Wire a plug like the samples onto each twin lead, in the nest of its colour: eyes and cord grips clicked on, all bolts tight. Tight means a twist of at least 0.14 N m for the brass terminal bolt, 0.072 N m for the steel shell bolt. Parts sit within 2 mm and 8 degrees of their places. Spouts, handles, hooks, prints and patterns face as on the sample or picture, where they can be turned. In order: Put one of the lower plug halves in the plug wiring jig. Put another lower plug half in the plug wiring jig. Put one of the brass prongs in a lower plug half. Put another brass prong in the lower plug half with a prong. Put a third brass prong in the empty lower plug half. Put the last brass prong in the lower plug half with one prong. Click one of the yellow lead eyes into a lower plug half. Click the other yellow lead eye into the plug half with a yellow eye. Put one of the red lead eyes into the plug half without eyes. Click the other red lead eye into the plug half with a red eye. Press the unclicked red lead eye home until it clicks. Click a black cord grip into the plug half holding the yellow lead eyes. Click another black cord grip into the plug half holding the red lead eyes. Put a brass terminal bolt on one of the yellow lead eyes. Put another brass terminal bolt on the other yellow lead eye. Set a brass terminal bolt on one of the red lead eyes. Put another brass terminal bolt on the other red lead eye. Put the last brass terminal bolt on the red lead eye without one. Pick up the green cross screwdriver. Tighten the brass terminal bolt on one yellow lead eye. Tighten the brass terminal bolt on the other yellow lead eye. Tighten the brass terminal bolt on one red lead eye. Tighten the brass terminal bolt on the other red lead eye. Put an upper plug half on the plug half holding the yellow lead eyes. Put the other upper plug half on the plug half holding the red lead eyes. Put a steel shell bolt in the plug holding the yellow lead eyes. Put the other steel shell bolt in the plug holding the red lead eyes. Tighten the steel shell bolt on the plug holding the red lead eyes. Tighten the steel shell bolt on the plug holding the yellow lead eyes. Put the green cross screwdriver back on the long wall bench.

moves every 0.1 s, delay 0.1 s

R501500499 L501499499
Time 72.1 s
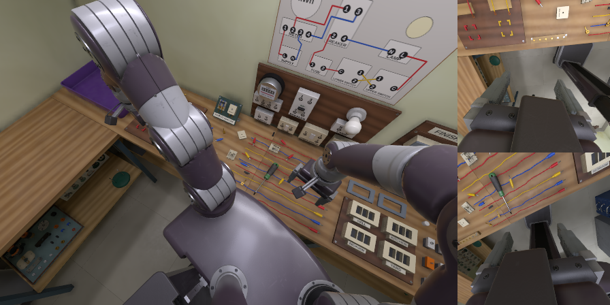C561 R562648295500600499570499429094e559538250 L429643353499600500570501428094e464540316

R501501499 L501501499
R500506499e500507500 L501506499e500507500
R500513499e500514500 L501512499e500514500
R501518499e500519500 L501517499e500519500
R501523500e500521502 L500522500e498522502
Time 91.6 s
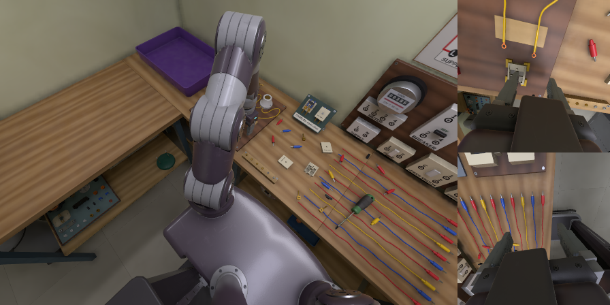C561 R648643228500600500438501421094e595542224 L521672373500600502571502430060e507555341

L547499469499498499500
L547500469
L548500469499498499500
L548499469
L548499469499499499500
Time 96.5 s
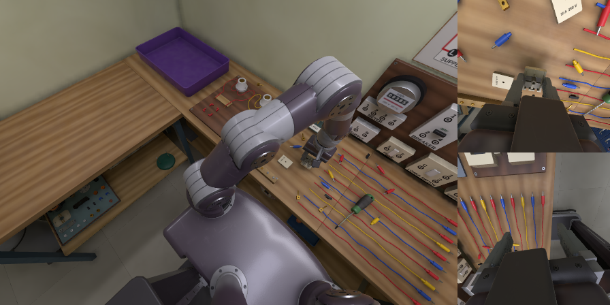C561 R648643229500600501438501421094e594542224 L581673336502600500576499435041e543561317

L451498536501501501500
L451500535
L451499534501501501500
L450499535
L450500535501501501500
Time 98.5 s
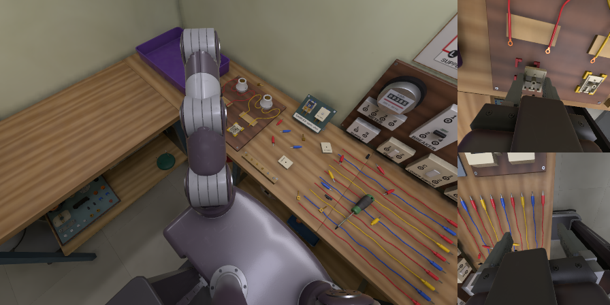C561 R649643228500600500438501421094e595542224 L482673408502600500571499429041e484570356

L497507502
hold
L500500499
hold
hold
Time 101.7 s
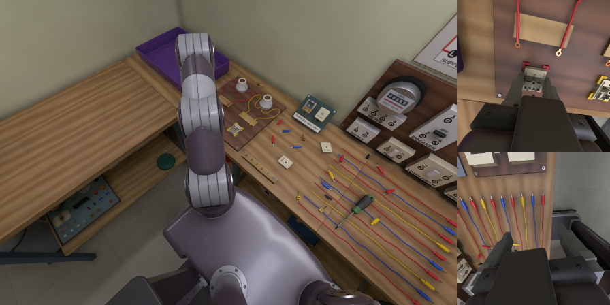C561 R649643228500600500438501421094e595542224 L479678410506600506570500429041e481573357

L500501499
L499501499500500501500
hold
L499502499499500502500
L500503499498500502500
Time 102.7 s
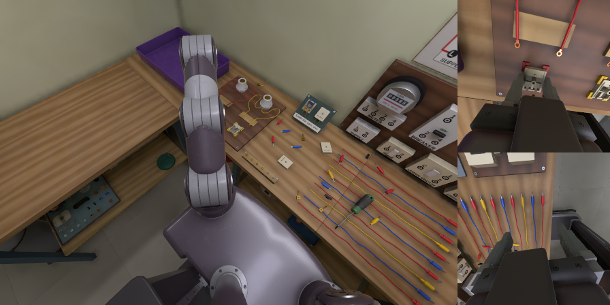C561 R649644229500600501438501421094e595542224 L479678411502600502570500429041e482575359

L500501499
L500496499
L500493499
L500491499
L499493499
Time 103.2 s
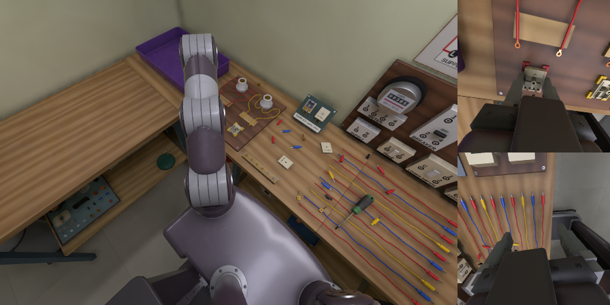C561 R649643228500600500438500421094e595542223 L479677410501600502570500429041e483574358

hold
hold
hold
hold
L500499499
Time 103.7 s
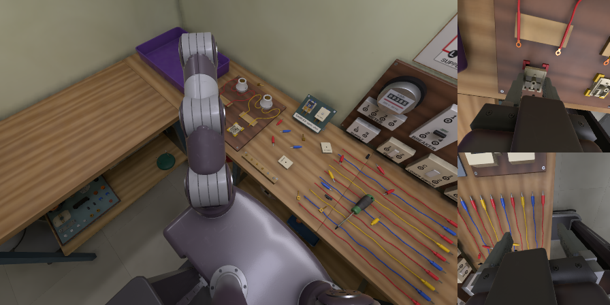C561 R649643228500600500438500421094e595542224 L479676410501600502570500429041e483573357

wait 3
L501500499500500499500
L501502499501500497500
L500502499502500495500
L500502499502500495500
L499501499501500496500
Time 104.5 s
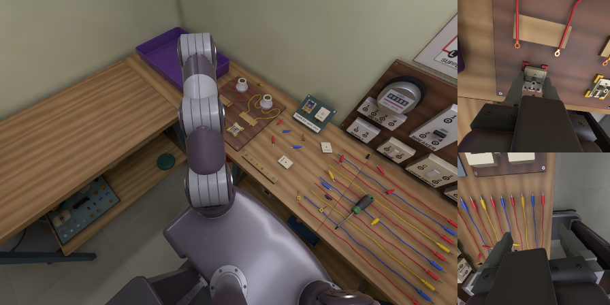C561 R648643228500600500438501421094e595542224 L480677410505600503570498429041e482573358

L499501499501500497500
L499501500
L499500500501500500500
L499500500502500502500
L500501499503500503500
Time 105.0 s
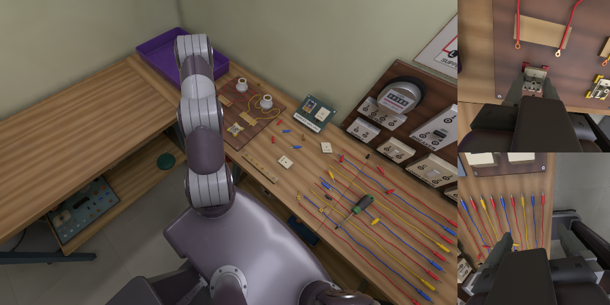C561 R649643228500600500438501421094e595542224 L479678410510599505570497429041e480574358

L500500498502500502500
L499500497
L499500498499500502500
L499500498497500503500
L499500499
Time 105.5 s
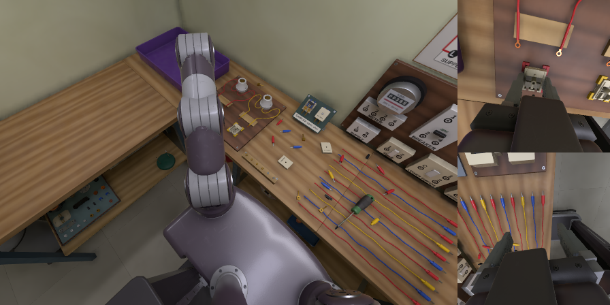C561 R649643228500600500438501421094e595542224 L479678410506600507570501429041e481573357

L499500499499500501500
hold
L500499498
L500499498499500501500
L500500499498500502500
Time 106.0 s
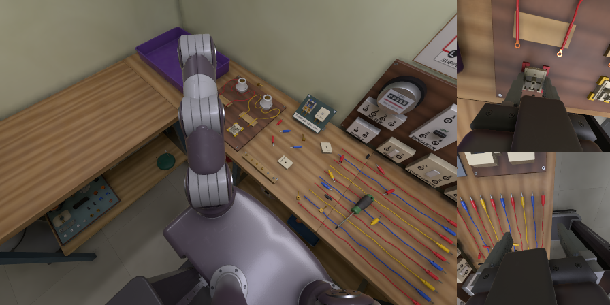C561 R648643228500600500438501421094e594542224 L479679410503600505570501429041e482574358

L500501499
L500502499499500501500
hold
L500500499
hold
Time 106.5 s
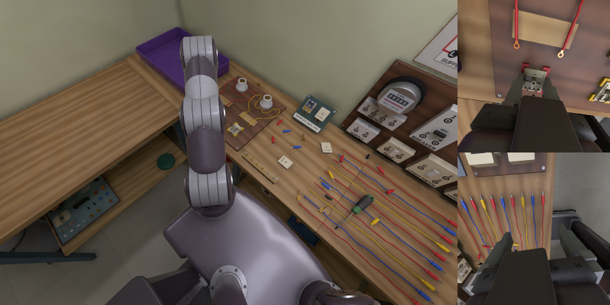C561 R648643228500600500438501421094e595542224 L479680410501600502570501429041e483575359

hold
L500499499500501500513
hold
hold
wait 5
L500493499
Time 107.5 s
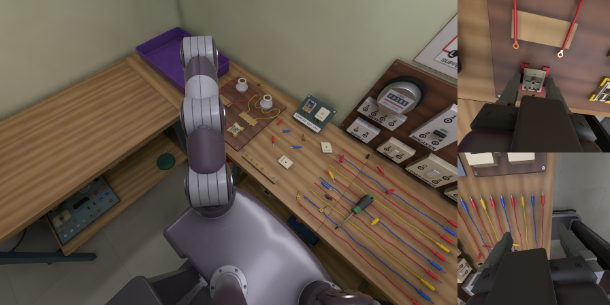C561 R649643228500600500438501421094e595542224 L479680410501600502570501428054e483576359

L502486498
L510482489
L520483478500501500464
L531487468500502500500
L539493460500502500500
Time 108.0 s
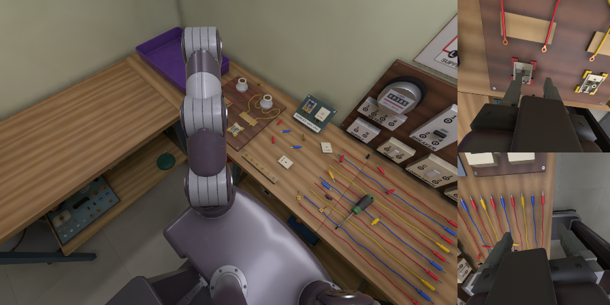C561 R649643228500600500438501421094e595542224 L486673404501600502569501427030e486568355

L541497457500502500500
L541498456499503500500
L542499456499503499500
L542499457499503499500
L542499456
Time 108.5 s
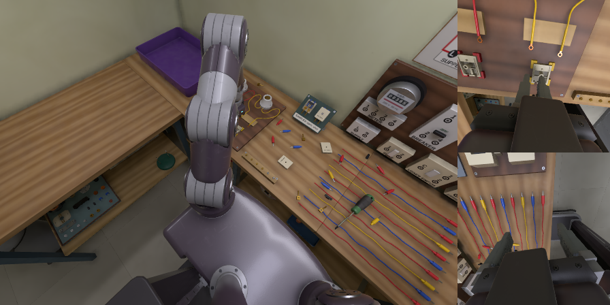C561 R648643228500600500438501421094e594542224 L508672381500600503565502424018e499557344

L542499456499502500500
L542499456499503499500
L543500456499503499500
L543500458499503499500
L543500458
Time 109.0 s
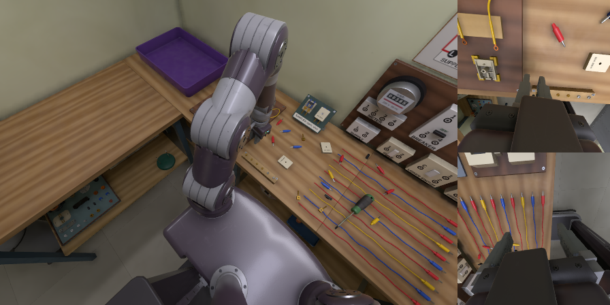C561 R648643228500600500438501421094e594542224 L532672358500600502561502421018e514552333

L543499457499502499500
L542499457499503499500
L541500456499503499500
L541500455499503499500
L541499456499503499500
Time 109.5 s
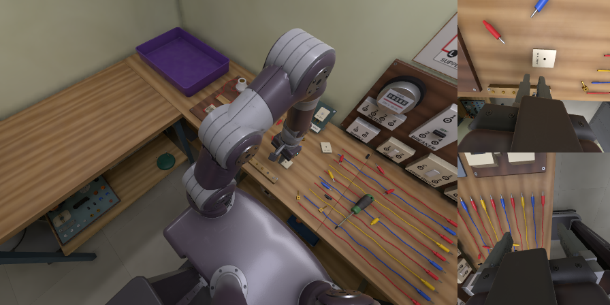C561 R648644229500600500438501421094e594542224 L555672334500600502557502418018e529552318

L542499457498502499500
L542500457498502499500
L542500457499503499500
L541500457499503499500
L539501459499502499500
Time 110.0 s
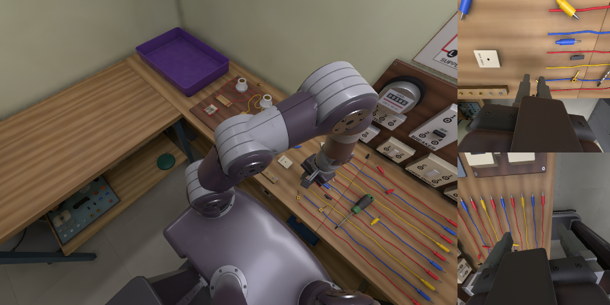C561 R648644229500600500438501421094e594542224 L578672311500600501553501415018e542555303

L535503464498502499500
L530505469498502499500
L521509478
L514512485
L507512492
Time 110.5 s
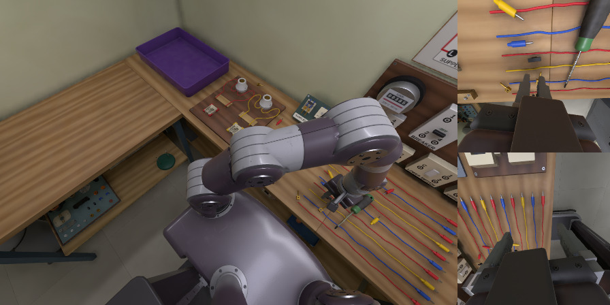C561 R648644229500600500438501421094e594542224 L594675295500600500551500414018e551563293

L501509498500501499500
hold
L499500500
hold
hold
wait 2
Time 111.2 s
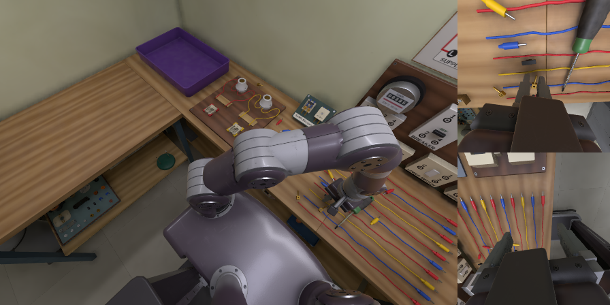C561 R648644229500600501438501421094e594542224 L595679293501600500550499413018e553566292

L498500501
hold
hold
hold
L501504499
L502509497
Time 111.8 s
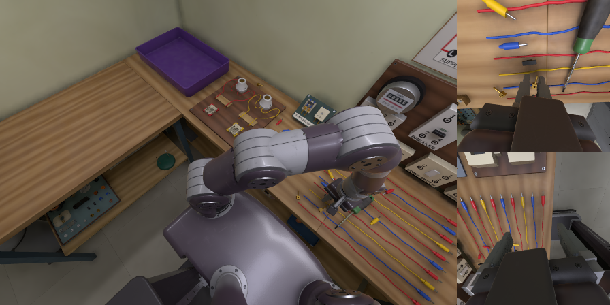C561 R648644229500600500438501421094e594542224 L595679293501600500550499413018e553566292

L503511497
L502511498
L500510499
L499507500
L499503500
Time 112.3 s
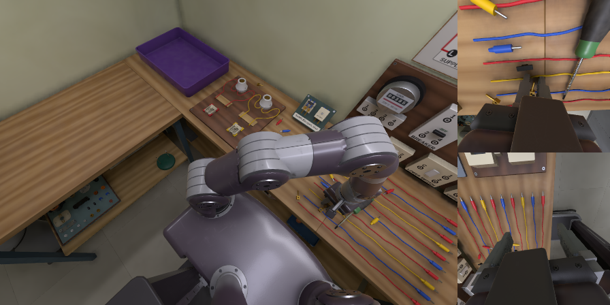C561 R648644229500600500438501421094e594542224 L597685292501600500550500413018e556571291

hold
L499500500500501500482
hold
hold
hold
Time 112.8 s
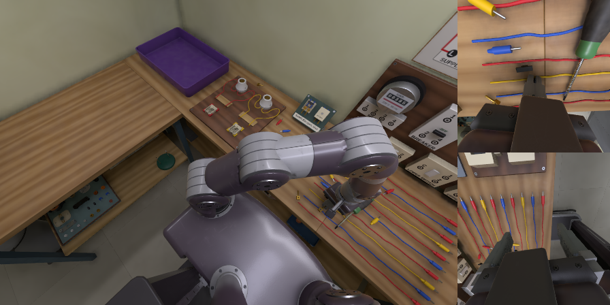C561 R648644229500600500438501421094e594542224 L597686292501600500549500413003e557572291

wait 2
L499494500
L498485501500498500500
L492474505500493500500
L485468511500486500500
L475474520500475500500
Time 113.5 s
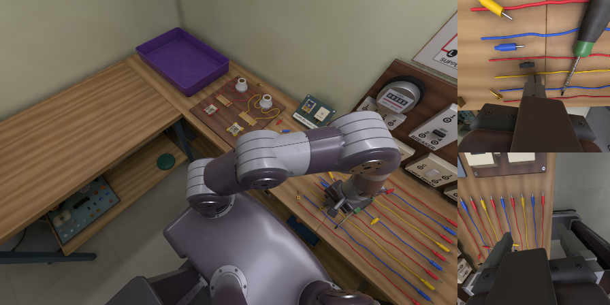C561 R648644229500600501438501421094e594542224 L596680293501600500553499415003e553567292

L466485527499466500500
L462493530499463501500
L461497531500462501500
Re500501500 L461499531501461501500e487488520
L462499530501461501500
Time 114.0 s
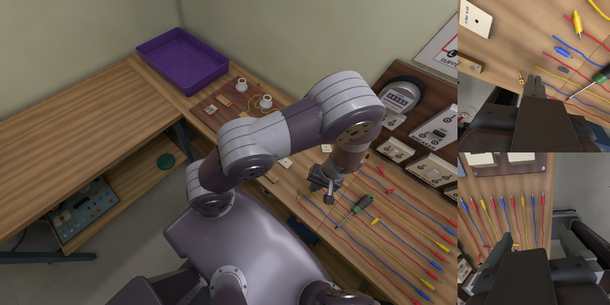C561 R648644229500600501438501421094e594542224 L579672307502600499592498461003e543556300

L462500530500462501500
L462500532500462500500
L467500535500461500500
L473499539500461501500
L473500540500461501500
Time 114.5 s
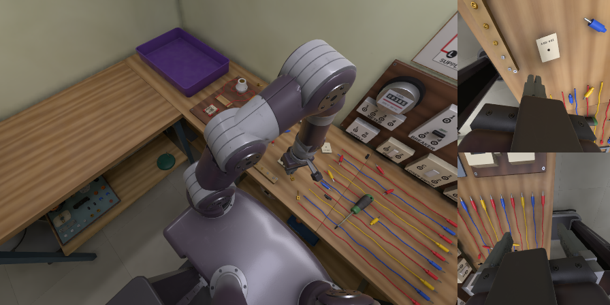C561 R648644229500600501438501421094e594543224 L560672325502600499595498533003e534552312

L470500541501461501500
L466500539501462501500
L463500538501462501500
L459499536501461500500
L457499533500461500500
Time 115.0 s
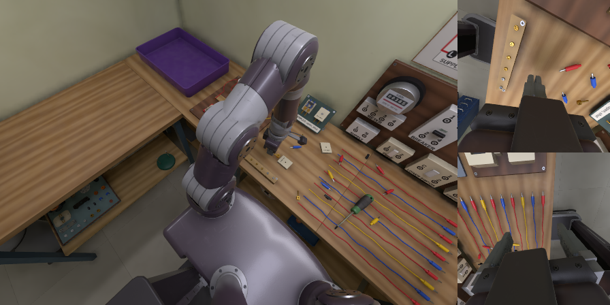C561 R648644228500600501438501421094e594543224 L543672346502600500549499587003e523552326

L455500530500461501500
L454500526500462501500
L454500522500462501500
L455500518500463501500
L459501515501465501500
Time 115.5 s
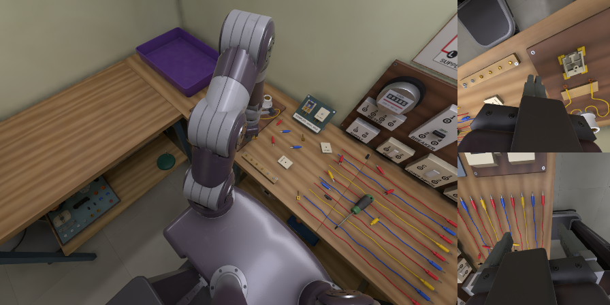C561 R648644228500600501438501421094e594543224 L520672362502600500477500597003e508552335

L465502514501469501500
L474505513500476501500
L481507512500482501500
L489508508500490501500
L496508502
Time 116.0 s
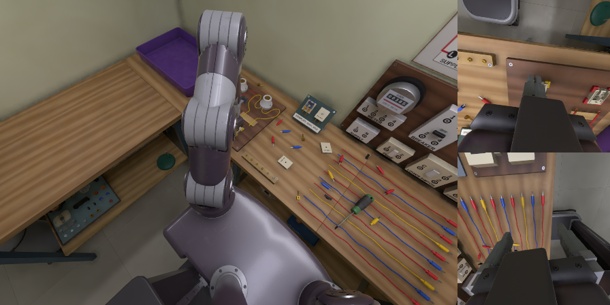C561 R649644228500600500438501421094e594543224 L503675370501600501432500573003e498554341

hold
L500501499
hold
hold
hold
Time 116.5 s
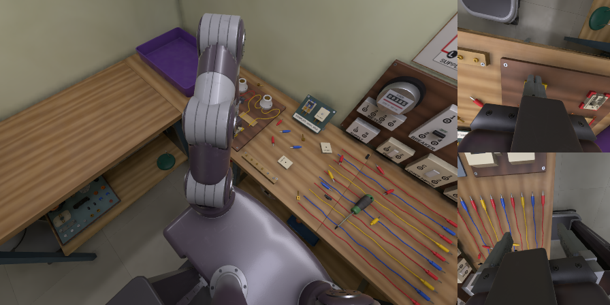C561 R649644228500600500438501421094e594543224 L502677370501600501430500571003e497556343

hold
hold
hold
L500499499
hold
L499499499
L499499499
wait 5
L499502500
L499504500
L499504500500499500500
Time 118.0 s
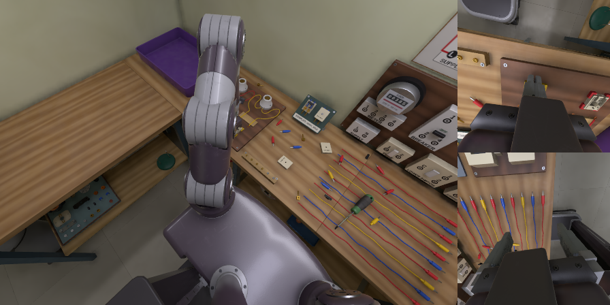C561 R648644229500600500438501421094e594543224 L502678370501600501430500571003e498557343

L499504499
L500503499
L500502499
L499502499
L499501499
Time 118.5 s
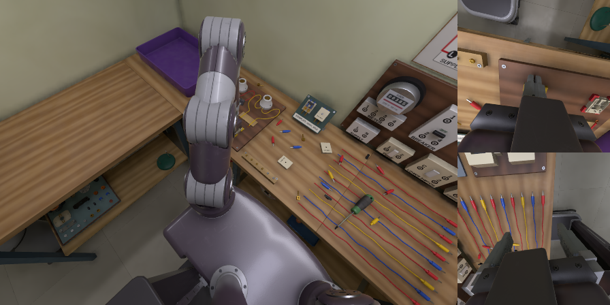C561 R648644228500600500438501421094e594543224 L503680370501600501429500571003e498558344

L499500499
L500500498
hold
L499500499
L499501500
